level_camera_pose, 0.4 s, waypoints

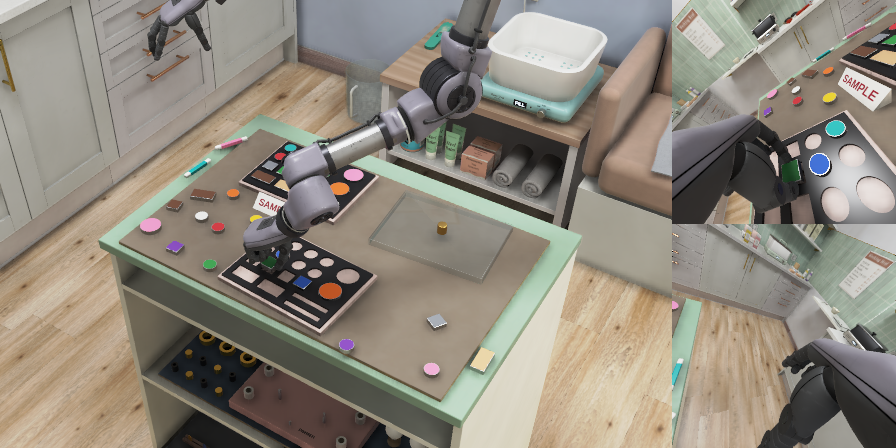R -353 1012 1794, 0 100 0, -96 0 -29, 96, tips 15 -12 123, 26 105 124, 5 106 125, -16 106 122, -40 102 103. L -126 1178 1258, 0 100 0, 93 0 -37, 12, tips 15 -28 124, 22 -66 125, 5 -45 65, -12 -42 58, -27 -39 52. Base. Camera 1222, 0 65 76, 100 0 0
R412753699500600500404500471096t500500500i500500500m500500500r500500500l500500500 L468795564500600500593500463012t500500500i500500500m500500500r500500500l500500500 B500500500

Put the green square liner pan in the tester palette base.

L468796564500600500593500463014t500501500i500499500
